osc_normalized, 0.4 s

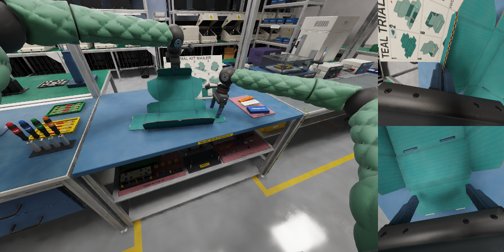R 796 -262 34, 0 21 -98, 100 0 0, 104. L 955 -46 233, 57 0 -82, -82 0 -57, 2. Base. Head -8 38. Camera 149 -16 456, 77 -11 -62, -14 -99 0

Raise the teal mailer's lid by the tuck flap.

[0.022, -0.028, -0.112, 0.000, 0.000, 0.000, -0.89, -0.001, -0.025, 0.031, 0.000, 0.008, -0.001, 0.13, 0.000, 0.000, 0.000, 0.000, 0.000]
